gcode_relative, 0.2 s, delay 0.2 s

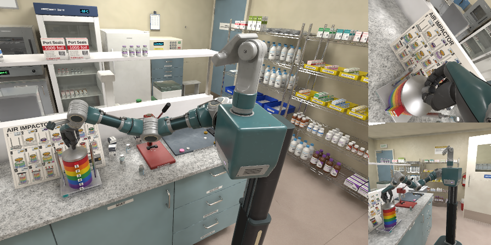R 715 -266 239, -4 -2 -100, 70 -71 -1, 15, tips 15 32 124, 22 61 125, 4 64 125, -12 57 122, -28 59 109. Base. Camera 370 620 789, -17 -88 -45, -99 16 5

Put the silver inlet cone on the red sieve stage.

G91 G1 X0.2 Y0.6 Z0.0 A0.0 B0.0 C0.0 S0.3
